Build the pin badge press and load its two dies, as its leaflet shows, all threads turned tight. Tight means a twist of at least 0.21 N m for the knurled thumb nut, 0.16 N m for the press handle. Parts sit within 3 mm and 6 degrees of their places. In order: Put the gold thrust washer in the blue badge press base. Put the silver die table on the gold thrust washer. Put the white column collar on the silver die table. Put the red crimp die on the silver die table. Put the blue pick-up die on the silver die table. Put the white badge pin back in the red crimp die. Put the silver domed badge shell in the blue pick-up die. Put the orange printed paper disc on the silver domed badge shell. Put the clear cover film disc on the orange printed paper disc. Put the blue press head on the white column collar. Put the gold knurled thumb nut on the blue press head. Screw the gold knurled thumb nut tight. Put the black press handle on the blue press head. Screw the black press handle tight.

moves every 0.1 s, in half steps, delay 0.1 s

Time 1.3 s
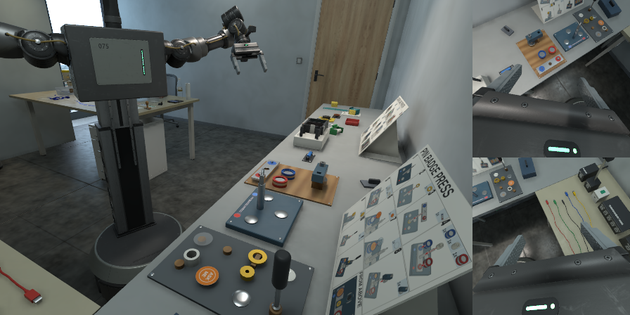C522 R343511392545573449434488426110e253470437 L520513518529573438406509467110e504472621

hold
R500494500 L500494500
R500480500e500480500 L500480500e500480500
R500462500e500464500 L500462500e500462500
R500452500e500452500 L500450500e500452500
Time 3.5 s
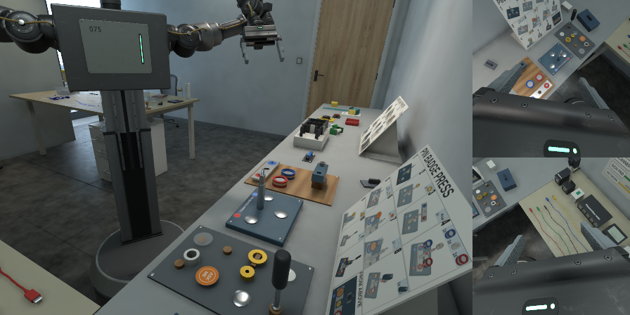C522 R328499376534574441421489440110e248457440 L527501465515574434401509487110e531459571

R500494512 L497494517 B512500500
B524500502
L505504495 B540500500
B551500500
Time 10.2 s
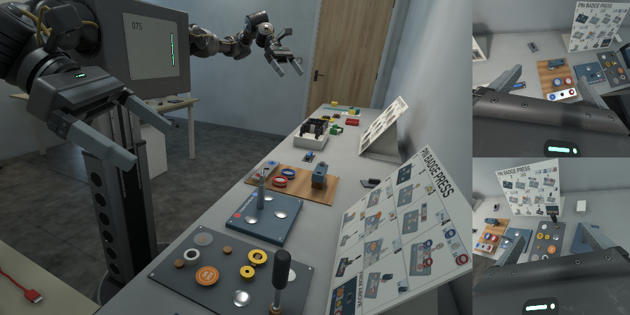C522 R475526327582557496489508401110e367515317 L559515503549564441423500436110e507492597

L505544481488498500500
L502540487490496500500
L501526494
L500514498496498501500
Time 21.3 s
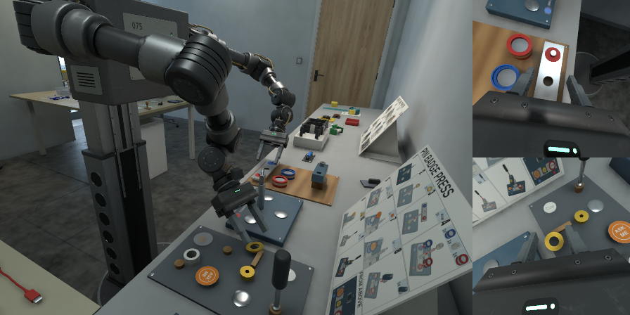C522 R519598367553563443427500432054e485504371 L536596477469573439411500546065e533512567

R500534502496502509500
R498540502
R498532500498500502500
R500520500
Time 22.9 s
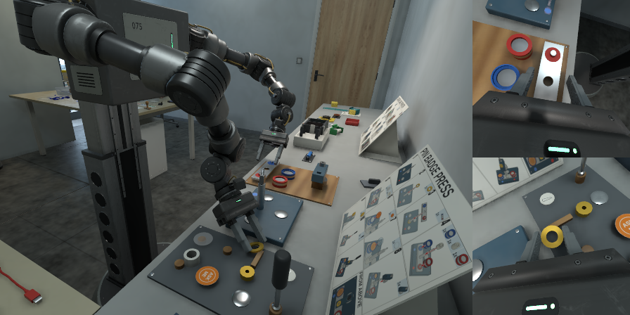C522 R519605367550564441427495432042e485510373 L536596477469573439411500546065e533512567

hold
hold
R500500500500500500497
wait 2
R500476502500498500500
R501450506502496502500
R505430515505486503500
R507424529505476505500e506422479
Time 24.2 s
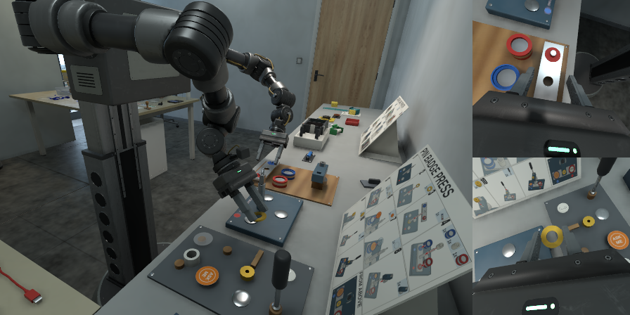C522 R520585375558569456443496418042e486490367 L536596477469573439411500546065e533512567

R511432551508462509500e468440439
R510436553508462509500e464456436
R511446557508464511500
R512454563506464511500
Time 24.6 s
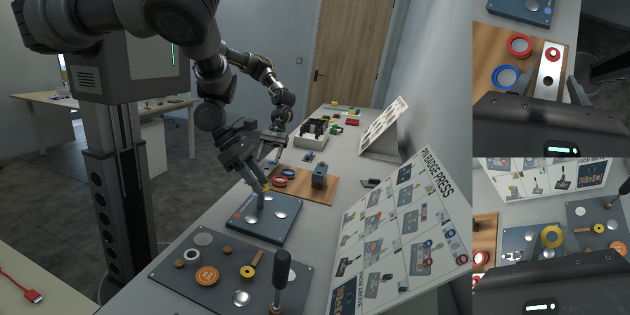C522 R522571385563574475466497406042e481477357 L536596477469573439411500546065e533512567

R513468573506462511500
R513484581504462509500
R512500577504466509500
R510514567504472509500
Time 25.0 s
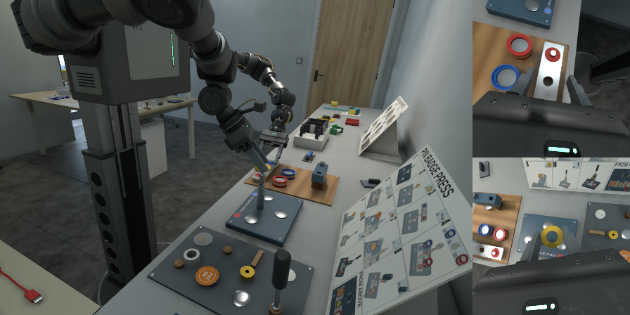C522 R524565399561579494491499400042e478472353 L536596477469573439411500546065e533512567

R508526541503484506500
R504536520500492502500
R501540506e502534502
R498538500e504530501
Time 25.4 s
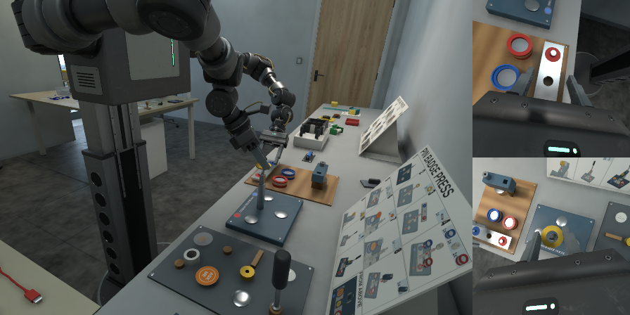C522 R526569409557582503505500400042e480477355 L536596477469573439411500546065e533512567

R498524498e502518500
hold
hold
hold
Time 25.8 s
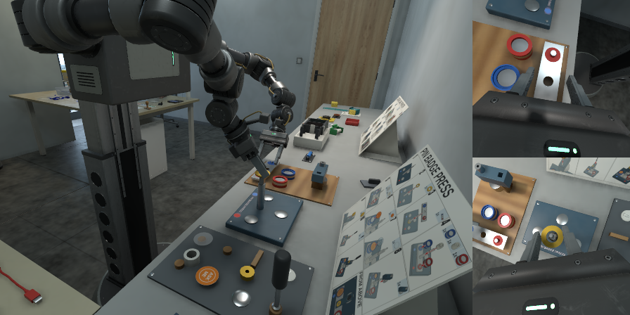C522 R526575409557582503505500400042e480481355 L536596477469573439411500546065e533511567

hold
R502500500502500500500
R502502500
R500514500
R500524500
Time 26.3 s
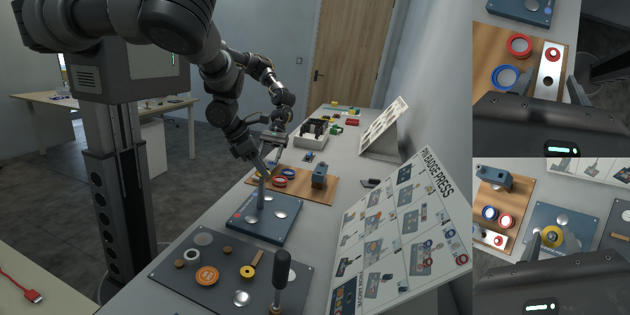C522 R526575409557582503505500400042e480482354 L536596477469573439411500546065e533511567

R500530500
R500530500
R498524500
R498518500
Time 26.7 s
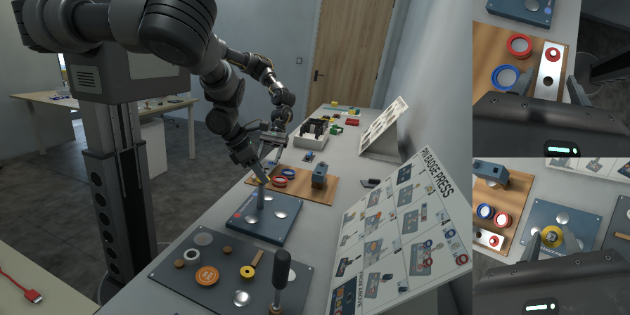C522 R526580409557582503505500400042e480487354 L536596477469573439411500546065e533511567

R500512500
R500512500
hold
hold
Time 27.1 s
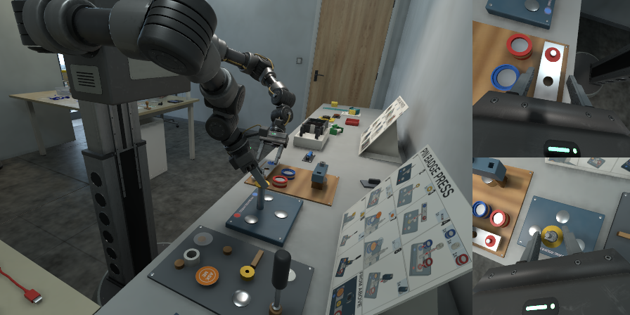C522 R526584409557582503505500400042e480490354 L536596477469573439411500546065e533511567

hold
R498522500 L500518500
R498548500 L500536500
R500566498e497550507 L500540500
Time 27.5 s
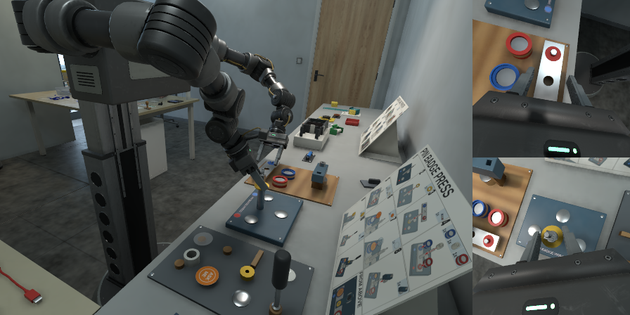C522 R526587409557582503505500400042e479491354 L536598477469573439411500546065e533512566

R500566500e497550505 L500534498500500500460
R500554500e489552498 L500520500500500500460
R498542500e482556489 L500508500500500500460
R498532498e484542491 L500500500500500500460
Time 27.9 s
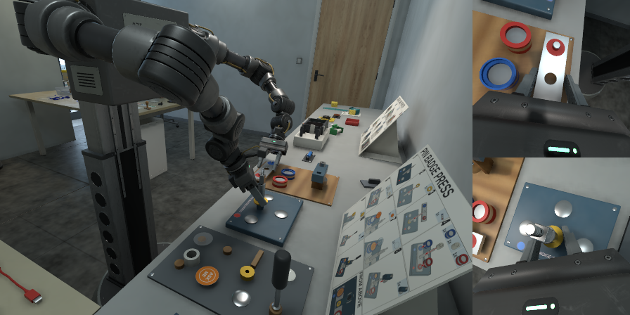C522 R526599409557582503505500400042e478502355 L537604477468573439411500546052e533516564

R498528500500500500512 L498500498500500500490
R500516500 L498500500500500500490
L498500500500500500490
R500498500
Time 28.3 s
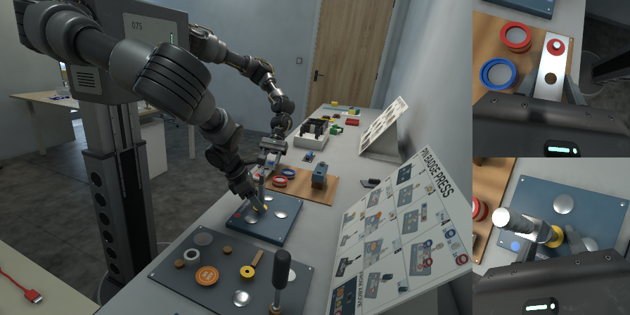C522 R526604409557582503505500400054e476508354 L536604477468573439411500546051e533516564

hold
hold
hold
R486472499 L500476498
R471444495500500500497 L499450492
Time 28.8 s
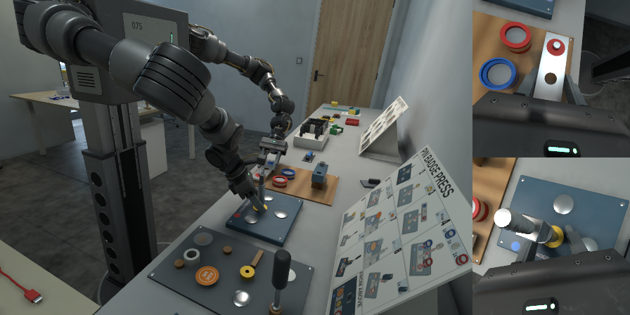C522 R526603409557582503505500400054e476508354 L536604477468573439411499546051e533516564

R453424486 L497430474
R440424472500502500500 L489424453
R431444448500506500500e474452448 L486422433
R429470424500508500500e451470434 L486422425
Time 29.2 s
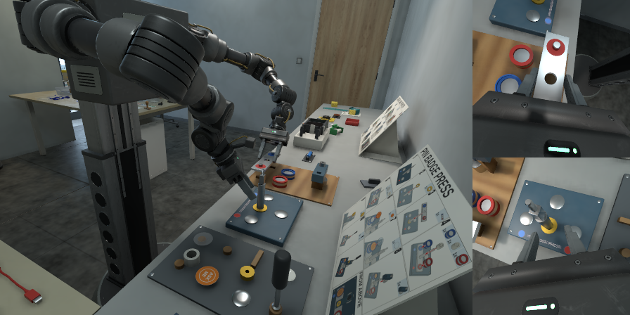C522 R516589405558582503504500400051e475500348 L535590471469573439411500546051e534511565

R430494409500508502500e428490416 L486424423500500500500
R432504405500508502497e408502411 L483422420
R432508407500510500500e391518406 L483426418
R432508407500510500500e363536407 L482432416
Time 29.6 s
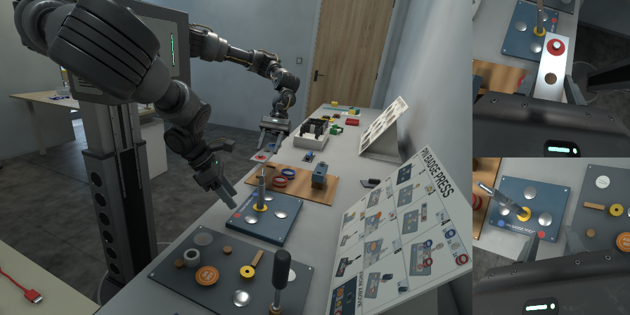C522 R502587387557582500498501400051e461496332 L532575455469573440411500546051e540507557

R434508404500510500500 L481444410
R434508404500508500500 L480456404
R434512408500508498500 L479470398
R440516416500508498500 L479482396
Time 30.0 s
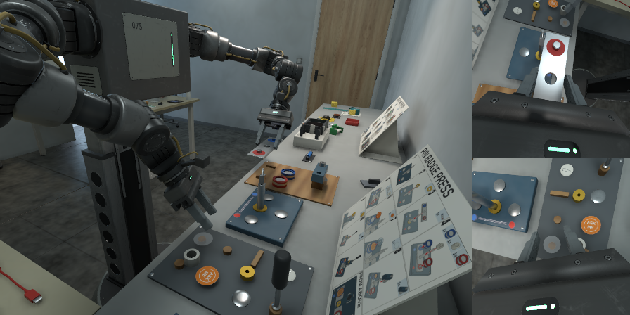C522 R489589368557582496492500400048e433502315 L529565436469573440411500546051e546505542

R459530441500506500500 L479492396
R478540467500504500500 L480500400e506504401
R492532489 L484508415e501506416
L490518437e496510436
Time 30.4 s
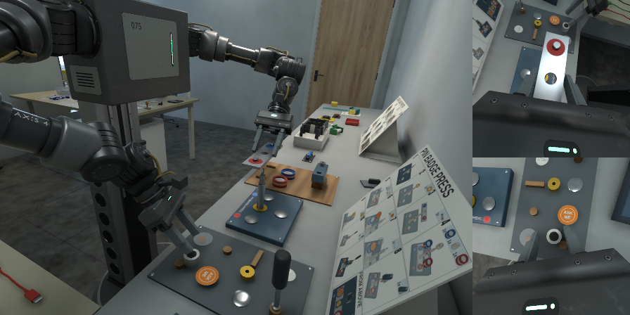C522 R481596357557582493488500401048e412506310 L525564415468573440411499546051e549506521

L493526463
L495534485
R500500502 L498538498
L500536502
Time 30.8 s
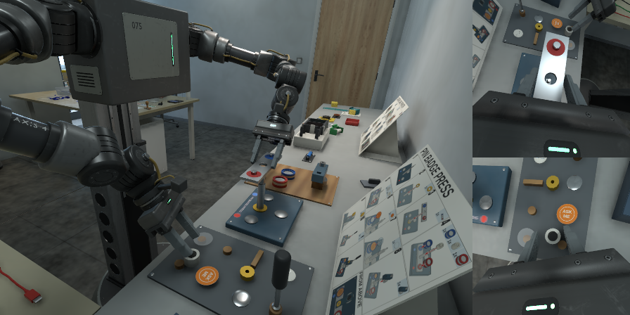C522 R481596357557582493488500401048e411507310 L523570408469573440411500546051e548509511

L500522502
L500508502
hold
hold
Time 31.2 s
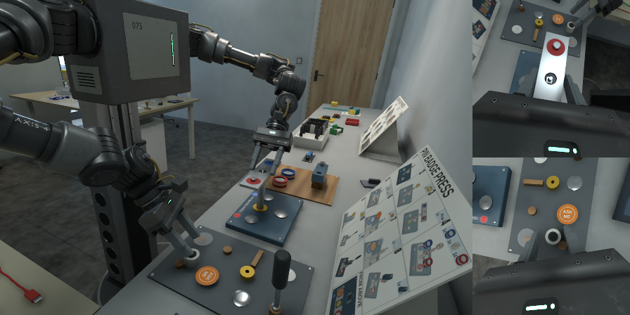C522 R482596357557582493488500401048e411507310 L523574408469573439411500546051e547512511

hold
hold
L502498500
L502502500
L502512500
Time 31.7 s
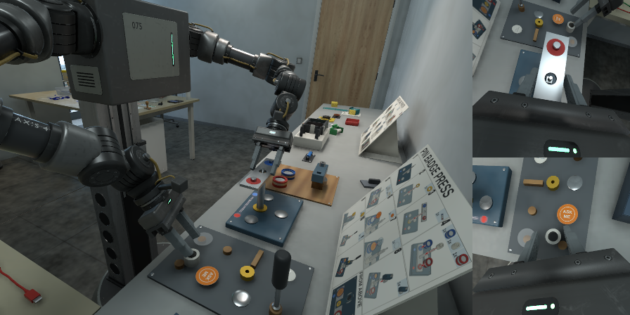C522 R482596357557582493488500401048e411507310 L524574408469573439411500546051e547512511

L500524500
L500530500
L500528500
L498522502
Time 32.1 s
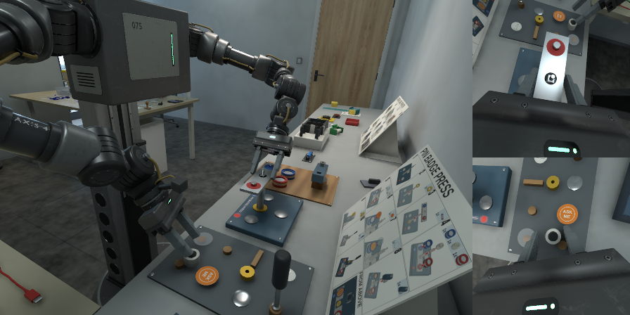C522 R481596357557582493488500401048e411507310 L524578408469573439411500546051e546514510

L498516502
L500512500
L500510500
hold
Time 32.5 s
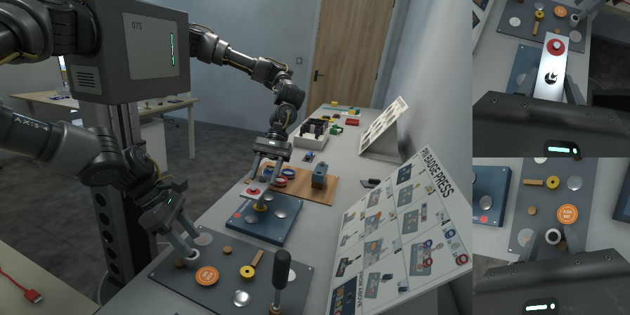C522 R481596357557582493488500401048e411507310 L524582408469573439411500546051e545517510

hold
hold
R498514502 L500522500
R500530502 L500546500
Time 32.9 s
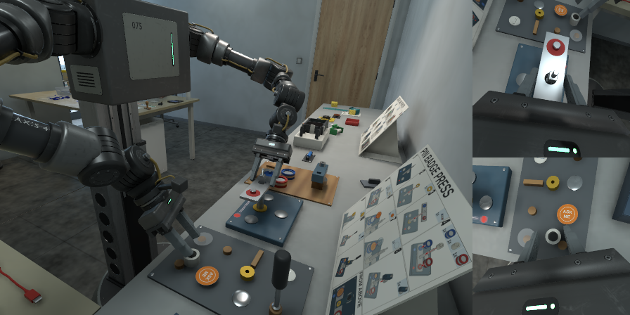C522 R482596357557582493488500401048e411507310 L524583408469573439411500546051e545517510

R500534500 L500564500
R500528500e505516505 L500564500
R498526502 L498554500
R498524502500498500480 L500542500
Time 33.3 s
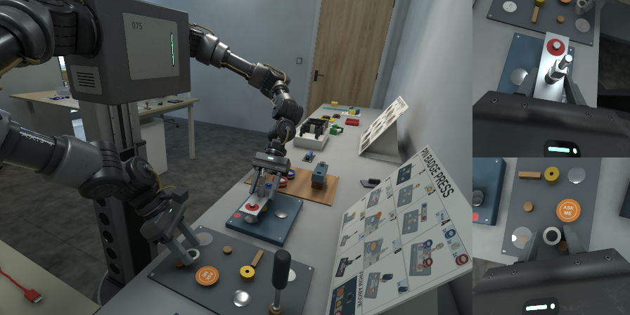C522 R482603357557582493488500401048e412511311 L524596408468573439411499546051e543523509

R500514500 L500530500
R500506500500500500500 L498526500500500500514
L500514500
L500504500
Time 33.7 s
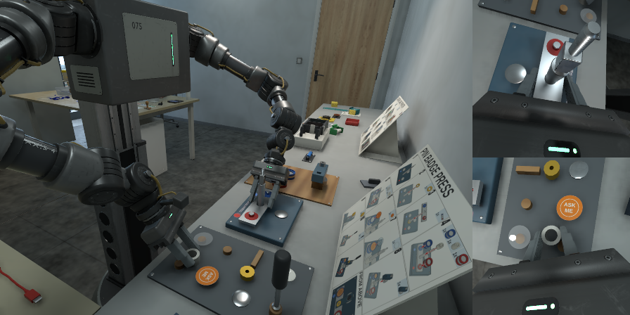C522 R481605357557582493488500401034e412513312 L524602408468573439411499546051e541527507

hold
hold
hold
R502476502 L509474517
R507452507 L518448533500500500504
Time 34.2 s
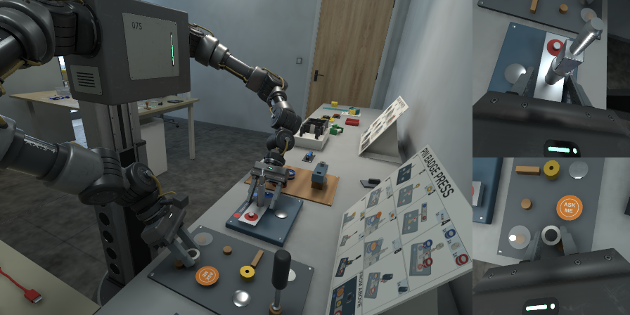C522 R481605357557582493488500401034e412513312 L524602408468573439411499546065e540528507

R524438528500498500500 L530428553502492498500
R542440551500494500500e581462509 L535432567504484497500
R557444567500492500500 L540450572506474497500
R564446574498494500500 L540474572508468499500
